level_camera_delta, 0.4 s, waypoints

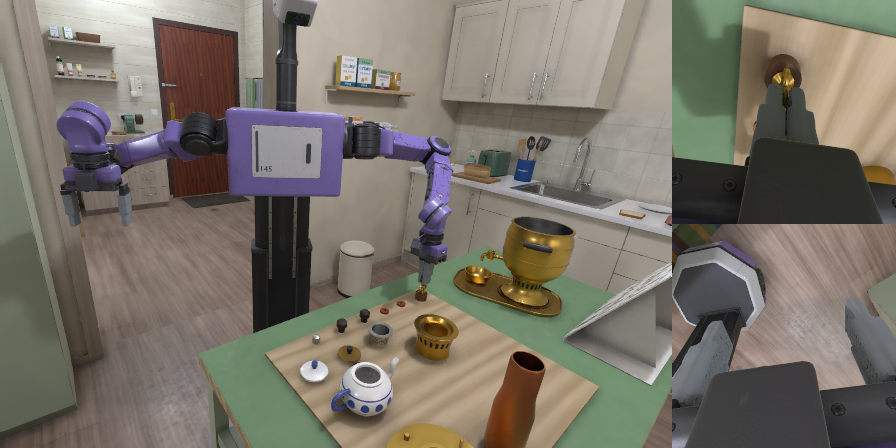R -517 293 756, 0 100 0, -98 0 -19, 94. L 301 501 954, 0 100 0, 62 0 -78, 6. Base. Camera 578, 2 34 94, 100 -6 0

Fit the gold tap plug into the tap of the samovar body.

R500500500 L502463501500500500495 B500500500
